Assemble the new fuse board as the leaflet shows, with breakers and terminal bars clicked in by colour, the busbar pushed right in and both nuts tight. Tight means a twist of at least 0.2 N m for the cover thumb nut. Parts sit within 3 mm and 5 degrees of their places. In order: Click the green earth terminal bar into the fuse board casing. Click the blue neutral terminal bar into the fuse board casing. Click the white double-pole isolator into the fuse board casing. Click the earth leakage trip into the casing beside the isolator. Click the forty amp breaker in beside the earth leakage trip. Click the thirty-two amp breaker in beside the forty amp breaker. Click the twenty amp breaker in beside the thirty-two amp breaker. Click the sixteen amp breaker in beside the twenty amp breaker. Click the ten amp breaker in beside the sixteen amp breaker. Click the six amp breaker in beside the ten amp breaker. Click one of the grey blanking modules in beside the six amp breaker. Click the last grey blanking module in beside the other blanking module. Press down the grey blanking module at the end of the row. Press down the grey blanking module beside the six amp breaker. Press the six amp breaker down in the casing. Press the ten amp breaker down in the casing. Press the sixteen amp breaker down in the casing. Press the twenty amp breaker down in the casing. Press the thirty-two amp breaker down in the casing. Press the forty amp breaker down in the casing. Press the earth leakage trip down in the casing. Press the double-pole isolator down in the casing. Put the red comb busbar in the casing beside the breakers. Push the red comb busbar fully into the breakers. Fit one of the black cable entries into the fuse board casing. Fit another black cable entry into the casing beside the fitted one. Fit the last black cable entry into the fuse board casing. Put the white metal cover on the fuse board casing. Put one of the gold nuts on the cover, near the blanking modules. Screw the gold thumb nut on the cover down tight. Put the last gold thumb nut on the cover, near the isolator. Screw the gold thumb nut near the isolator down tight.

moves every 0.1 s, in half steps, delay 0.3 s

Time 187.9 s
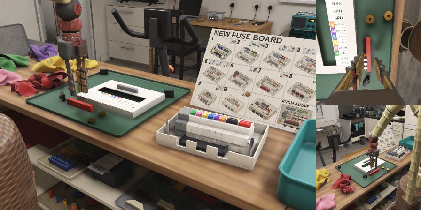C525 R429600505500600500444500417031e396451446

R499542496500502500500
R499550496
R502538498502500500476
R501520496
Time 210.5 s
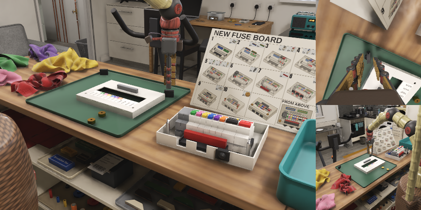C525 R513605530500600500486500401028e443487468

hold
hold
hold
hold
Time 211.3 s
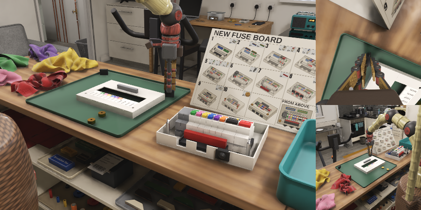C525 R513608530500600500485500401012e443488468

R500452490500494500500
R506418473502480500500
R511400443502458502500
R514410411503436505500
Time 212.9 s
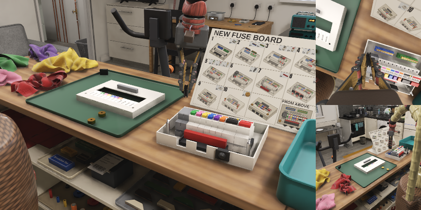C525 R525582466494600505600506501011e441464429

R519512375509402498500
R517542395507418497500
R512574427507442497500
R502586462502466498500
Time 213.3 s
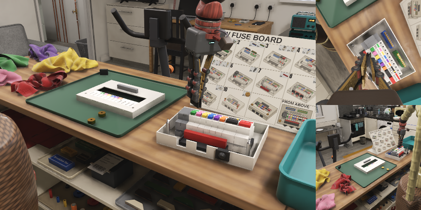C525 R530580440491599506577503564011e444464418

R497568485
R496536499
R495512503
R496500501
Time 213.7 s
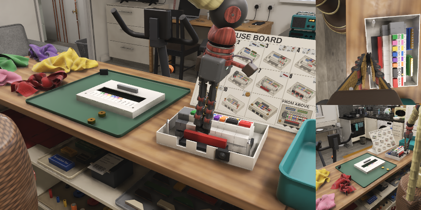C525 R533596426489599507548499588011e451471414

hold
hold
hold
hold
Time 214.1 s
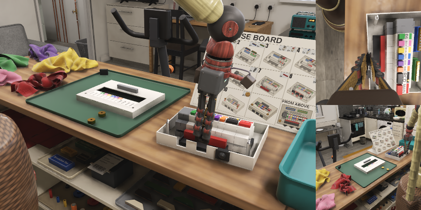C525 R532598426490599506548499588011e451472414

R496496501
R493496503
hold
hold
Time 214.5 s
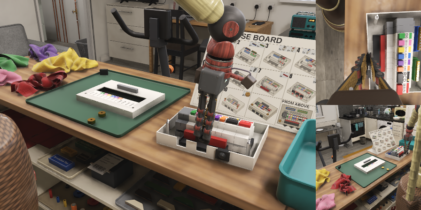C525 R533598426490599506548499588011e451472414

hold
R500496502487498505500
R500494502475496511500
R499496504477498509500
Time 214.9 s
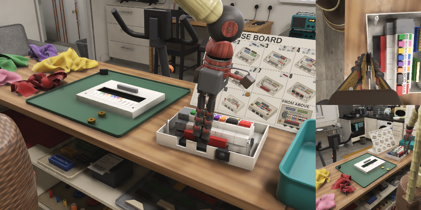C525 R532598426490599506548500588011e451472414

R500496502
R496496499
hold
hold
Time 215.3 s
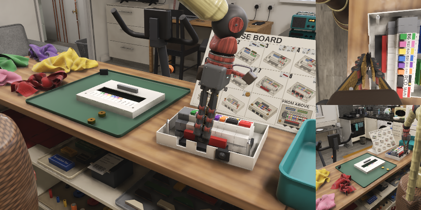C525 R533598427485599494547513588011e454475418

hold
R498500502
R498504500
R498506500
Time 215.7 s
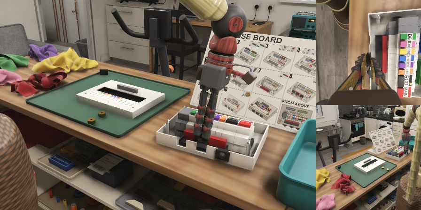C525 R533598427485599494547512588011e454475418

R498506500
R498504500500500498500
R498502498499500496500
R496502499496500491500
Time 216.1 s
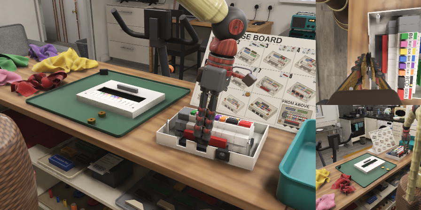C525 R533600427485599494547512588011e454475418

R494502501493500486500
R493504503491500484500
R495506503494500489500
R498504502497500495500
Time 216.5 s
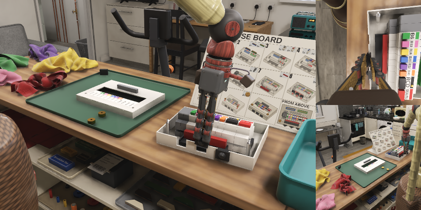C525 R532601427490599492547512587011e452474419

R498500502
hold
hold
hold
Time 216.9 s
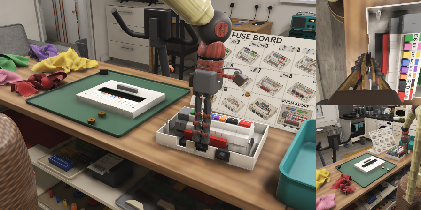C525 R532602427495599489548512587011e451473420

hold
R498504500
R498514502
R498520502
R498518502500500500510
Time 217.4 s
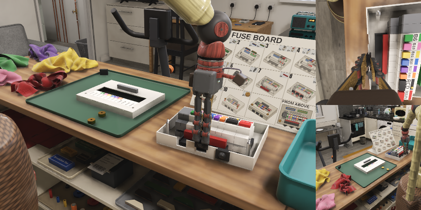C525 R532602427495599489548512587011e451473420

R496510499500500500509
hold
R496498501
hold
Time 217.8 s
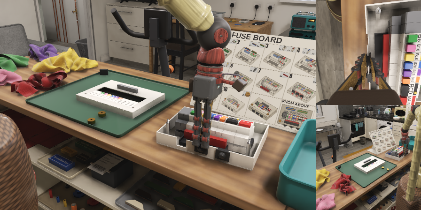C525 R532606427495599489548512587011e452475421

hold
R498490500
R495462505
R491430514500498498508
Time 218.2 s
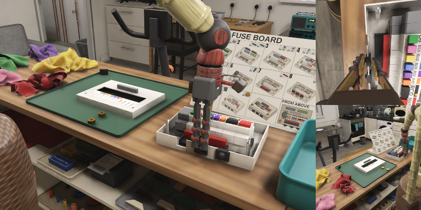C525 R532607428495599489548512587020e452475421

R474410545500496498500
R456414578502494500500
R441442608502492500500
R436474621502490502500
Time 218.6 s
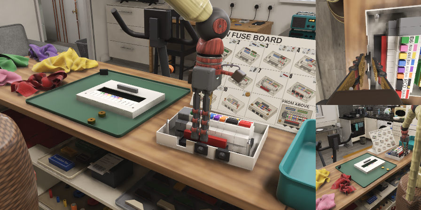C525 R530596431496599489547511588020e446469421

R431496626503490503500
R433502627504490501500
R431502626504490501500
R429502626504490501500
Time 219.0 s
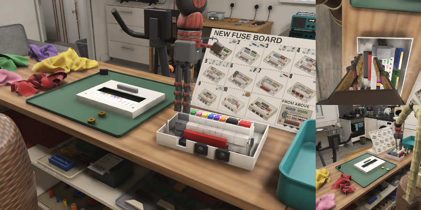C525 R518589454497599490541511590028e437463430

R431502626504490501500
R431502626506490501500
R433502627506490501500
R433502627504490501500
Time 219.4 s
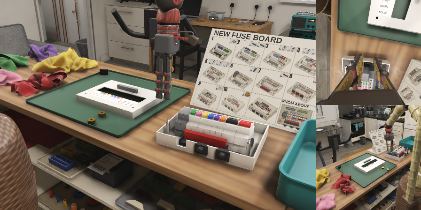C525 R504589480498600491535509593028e431462441

R433504627504490501500
R433504627506490501500
R433502627506490499500
R434502625504490499500
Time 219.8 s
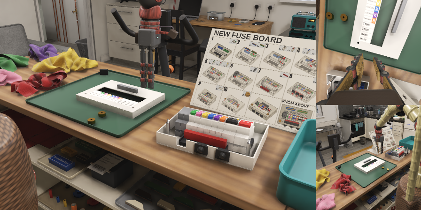C525 R490590506498600493528508596028e426464452

R434502625504490501500
R434504625506490501500
R434502625506490501500
R434502625506490499500
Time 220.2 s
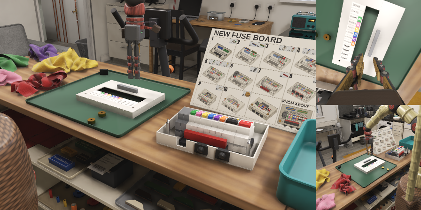C525 R477591531499600494521506598028e421468465

R434502625504490499500
R434502625504490499500
R434504625504490501500
R434504625506490501500
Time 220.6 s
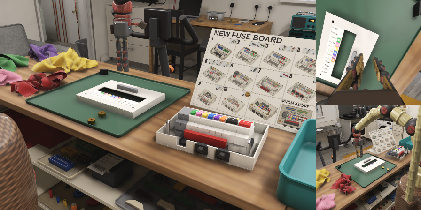C525 R463592557499600496514504599028e416475478

R436506623506490499500
R437510619506490499500
R448522597504492499500
R462534569504494499500
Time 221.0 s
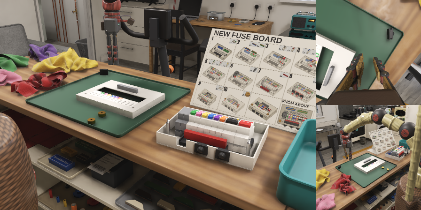C525 R450593583500600498507502600028e411488492

R480526535
R494508511504498501500
R501494496
hold
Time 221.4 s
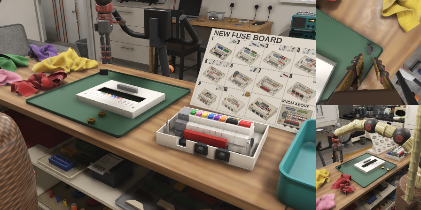C525 R441599599500600499502501600028e407501502

hold
hold
hold
R503496495
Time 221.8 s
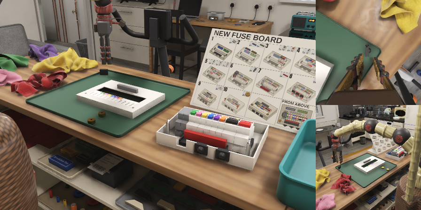C525 R441599599500600500502500600028e407500502

R504496493
hold
hold
hold
